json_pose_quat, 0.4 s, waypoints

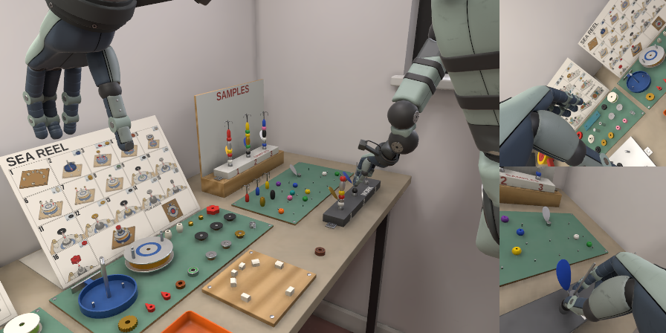R 459 -293 850, 37 21 -91, 51 -86 0, 2, tips 14 29 105, 13 50 106, 5 37 56, -8 35 50. L 435 504 1198, -1 0 -100, -100 0 1, 81, tips 13 10 103, 18 -89 104, 3 -89 105, -11 -90 102. Base. Camera 107 697 1294, 56 -75 -36, -81 -59 -3
{"right": {"position": [0.459, -0.293, 0.850], "rotation": [0.056, -0.941, -0.258, -0.210], "gripper": 0.002, "thumb": [0.014, 0.029, 0.105], "index": [0.013, 0.050, 0.106], "middle": [0.005, 0.037, 0.056], "ring": [-0.008, 0.035, 0.050]}, "left": {"position": [0.435, 0.504, 1.198], "rotation": [0.002, 0.707, -0.707, -0.003], "gripper": 0.081, "thumb": [0.013, 0.010, 0.103], "index": [0.018, -0.089, 0.104], "middle": [0.003, -0.089, 0.105], "ring": [-0.011, -0.090, 0.102]}, "base": [0.000, 0.000, 0.000]}

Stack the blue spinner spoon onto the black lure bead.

{"right": {"position": [0.459, -0.293, 0.841], "gripper": 0.000, "thumb": [0.015, 0.035, 0.103], "index": [0.014, 0.045, 0.104]}}
